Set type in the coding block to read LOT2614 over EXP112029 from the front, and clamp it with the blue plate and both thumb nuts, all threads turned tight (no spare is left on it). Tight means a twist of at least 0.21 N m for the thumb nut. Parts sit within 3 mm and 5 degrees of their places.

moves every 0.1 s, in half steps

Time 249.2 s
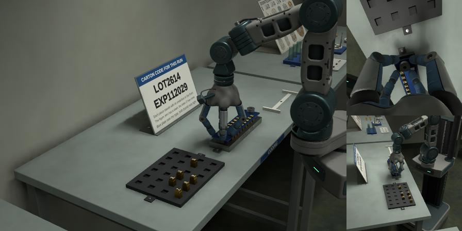C525 R535659566500600500496500600041t500470658i531500657m500530658r470500658e593561538

R499500502500390500500
R499500502500390500500
R500500500500390500500
R500500500500392500500
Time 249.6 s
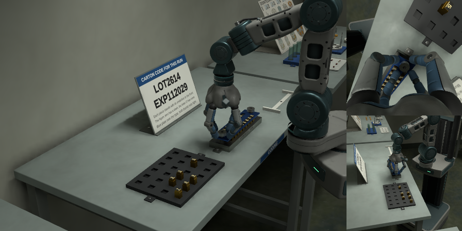C525 R535659566500600500425500566041t500470658i531500657m500530658r470500658e594561540

R500500500500392500500
R500500500500390500500
R500500500500390500500
R500500500501390498500
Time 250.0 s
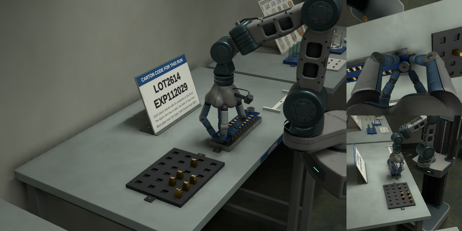C525 R535659567500600500400500492041t500470658i531500657m500530658r470500658e595561542

R500500500501390498500
R500500500500390500500
R500500500500390500500e505502507
R500500500500390500500
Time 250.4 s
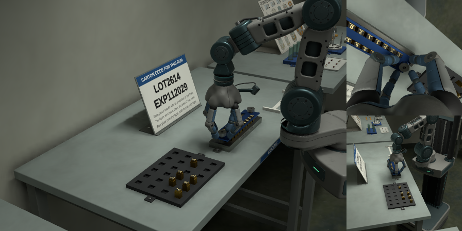C525 R535659567500600500437500423041t500470658i531500657m500530658r470500658e596562545

R501500498500392500500
R499502502500392500500
R499504502500390500500
R500504500500390500500t500506500i496500501m500495500r505500500
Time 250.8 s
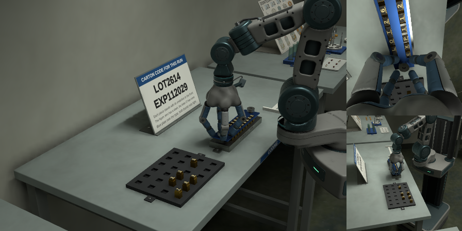C525 R535660566500600500512500401041t500470658i530500657m500530658r470500658e597562549

R500502500500390500500
R502500501500398500500t500506500i496500500m500495500r505500500
R500500500500436500500t500506500i494500500m500495500r505500500
R500500500500476500500t500506500i494500500m500495500r505500500
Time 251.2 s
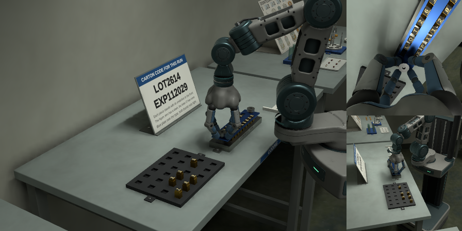C525 R535660567500600500565500424027t500478658i525500658m500524658r476500658e598562553

Rt500506500m500495500r505500500
Rt500500499i494500500m500495500r505500500
Ri494500500m500494500r503500500
R501500498500508500500t500502498i499500499m500498499r501500499
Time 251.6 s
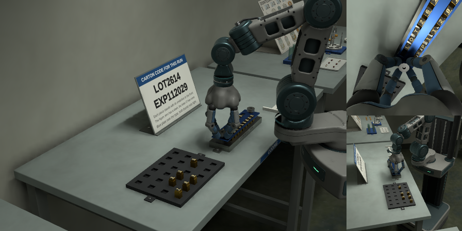C525 R535660567500600500565500424024t500478658i521500659m500520658r479500658e598562554

R500500500500544500500t500516494i483500491m500483491r517500491e498498481
R500500500500586500500t500525487i469500480m500470480r532500480
R500500500500606500500t500529483i461500472m500461472r540500472
R500498500500610500500t500531480i459500468m500459468r542500468
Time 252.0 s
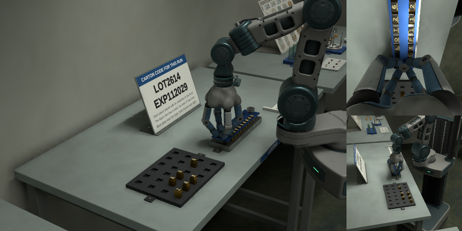C525 R535660567500600500509500400019t500481657i519500657m500519657r481500657e597562550

R501498498500610500500i460500469r541500469
R501498498500610500500t500530481
R500498500500610500500
R500498500500610500500
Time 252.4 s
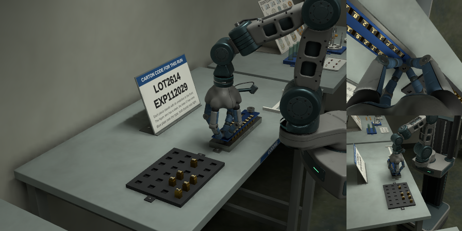C525 R535660567500600500435500424019t500481657i519500657m500519657r481500657e596562546

R500498500500610500500
R500498500500610500500
R502498501500610500500
R502498501500610500500
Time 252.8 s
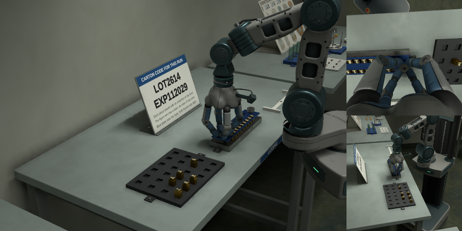C525 R535660567500600500400500495019t500481657i519500657m500519657r481500657e594562543

R502498501500610500500
R502498501500610500500
R503498499500610500500
R503498499499610502500
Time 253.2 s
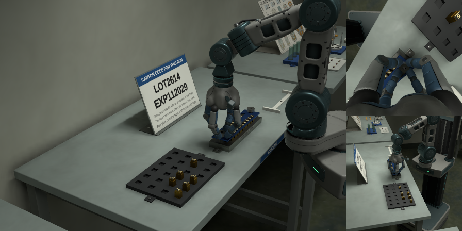C525 R535660567500600500427500568019t500481657i519500657m500519657r481500657e593561541

R503498499499610502500
R503498499500610500500
R503498499500610500500
R503498499500610500500
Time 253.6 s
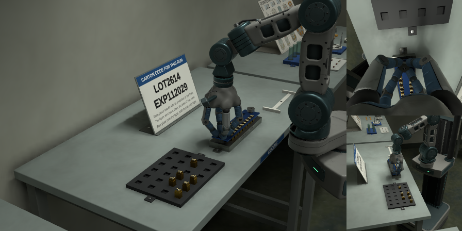C525 R535660567500600500499500600019t500481657i519500657m500519657r481500657e593561539

R503498499499610502500
R503498499499610502500
R503498499500610500500
R503498499498610499500
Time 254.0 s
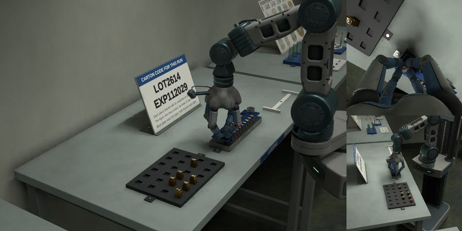C525 R535660567500600500571500570019t500481657i519500657m500519657r481500657e592562538

R503498499500610500500
R503498499500610500500
R501498498500610500500
R501498498500602500500
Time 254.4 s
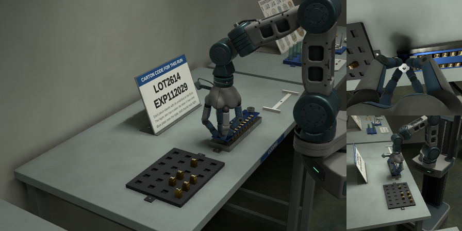C525 R535661567500600500600500498019t500481657i519500657m500519657r481500657e592562537

R501498498500566500500t500529482i460499469m499459468r541499468
hold
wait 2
Rt500516492i477499487m500477487r523499487
R501496498t500501500i499500500m500501500r499500500
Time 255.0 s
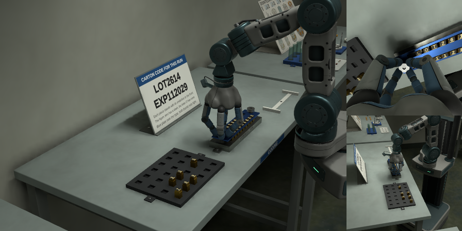C525 R535661567500600500598500478019t500481657i519500657m500519657r481500657e592562537

Rt500498500i502500500m500502500r498500500
R501496498500492500500t500496500i504500500m500504500r496500500
R501496498500456500500t500491499i509500499m500509499r491500499
R500496500500414500500t500490499i510500499m500509500r491500500
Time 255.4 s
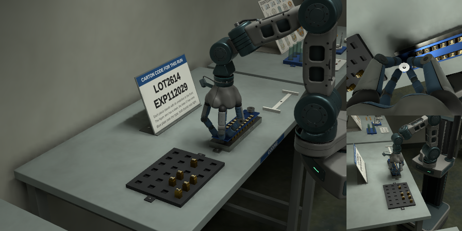C525 R535660566500600500600500491029t500476658i524500658m500523657r476500657e592562537

R499496502500394500500t500493500i507500500r494500500
R501498503500390500500t500498500i503500500
R502500501500390500500m500501500
R500500500500390500500
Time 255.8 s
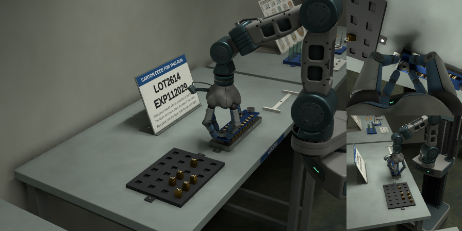C525 R535659567500600500576500564042t500469657i530500657m500530658r470500657e593561538

R498500499500390500500e498500499
R500500500500390500500
R501500498500390500500
R500500500500390500500
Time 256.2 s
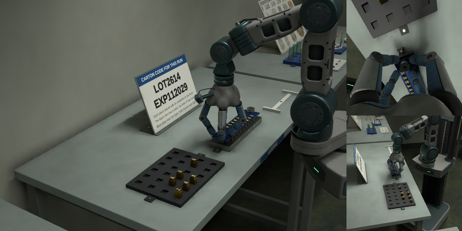C525 R535659566500600500506500600042t500470657i530500657m500530657r470500657e593561538

R499500502500390500500
R500498500500390500500
R500500500500390500500
R500500500500390500500
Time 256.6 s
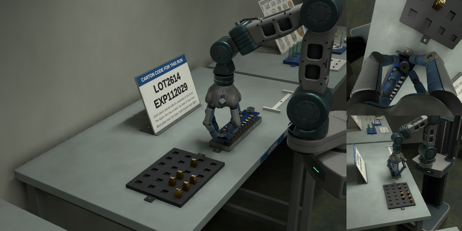C525 R535659566500600500432500574042t500470657i530500657m500530657r470500657e594561540

R500500500502390501500
R500500500502390501500
R500500500501390498500
R499500502501390498500e499498506
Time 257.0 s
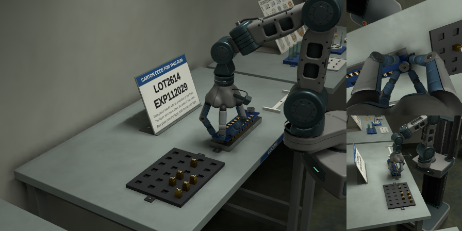C525 R535659566500600500400500502042t500470657i530500657m500530657r470500657e595562542

R500500500500390500500
R501500498500390500500
R500500500500390500500
R499500502500392500500
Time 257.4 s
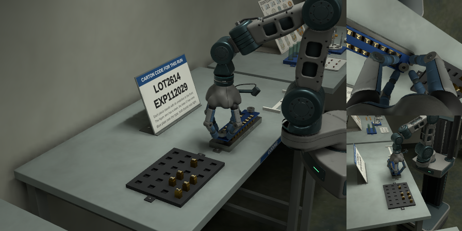C525 R535659566500600500429500429042t500470657i530500657m500530657r470500657e596561544

R502500501500392500500
R500502500500390500500
R500504500500390500500
R500504500502390501500t500504500i496500500m500495500r504500500
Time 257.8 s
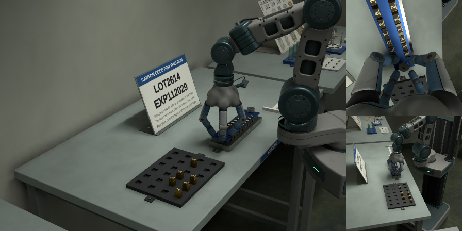C525 R535660566500600500502500400042t500470657i530500657m500530657r470500657e597562549

R500502500502390501500e505502518
R500500500500398500500t500504500i496500500m500495500r504500500
R500500500500436500500t500504500i496500500m500495500r504500500
R501500503500476500500t500504500i496500500m500495500r504500500
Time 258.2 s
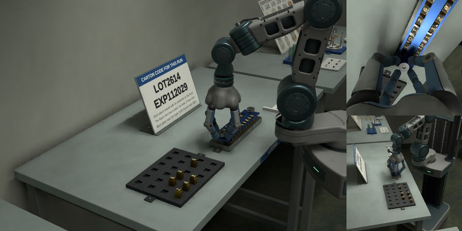C525 R535660566500600500564500423032t500474657i526500657m500525657r475500657e598562552

Rt500504500i496500500m500495500r504500500
Rt500504500i496500500m500495500r504500500
Rt500504500i496500500m500495500r505500500
R500500500500508500500t500499500i496500500m500499500r499500500
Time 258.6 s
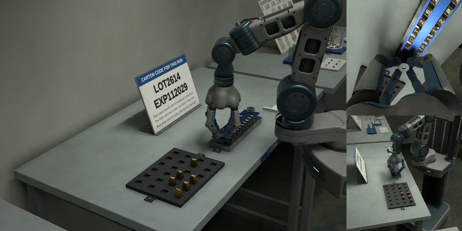C525 R535660567500600500565500424024t500478658i522500657m500521658r478500658e598562552

R500500500500544500500i495500500m500500499r499500500
R500500500500586500500t500507497i492500496m500489495r510500495
R498500499500606500500t500519491i476500485m500472484r528500485
R498500499500610500500t500528483i463500472m500459471r541500472
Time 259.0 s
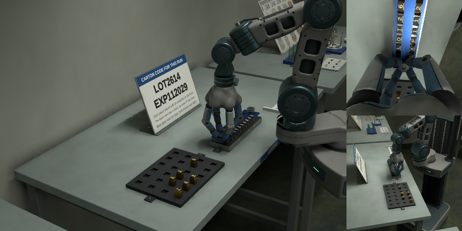C525 R535660567500600500519500402021t500480657i519500657m500519657r479500657e597562549

R500498500500610500500t500528482i460500469m500457468r542500469
R500498500500610500500i461500470m500458468
R500498500500610500500t500527483
R500498500500612500500
